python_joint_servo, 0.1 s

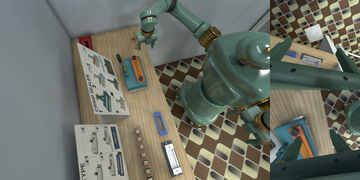R joints 141 65 -93 104 -127 140 89, 523 -355 169, 0 -1 -100, -98 20 0, 70. L joints 155 55 -78 119 -107 153 -167, 381 239 278, 0 0 -100, 0 100 0, 110. Torso joints 92. Base. Camera 794 145 876, -13 -35 -93, -92 39 -2
right.servo_j([2.459, 1.131, -1.622, 1.816, -2.222, 2.445, 1.559])
right.gripper.move(0.070)
left.servo_j([2.712, 0.962, -1.365, 2.075, -1.865, 2.671, -2.910])
left.gripper.move(0.110)
torso.move(0.092)
base.move(0.000, 0.000, 0.000)

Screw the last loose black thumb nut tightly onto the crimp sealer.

finish()
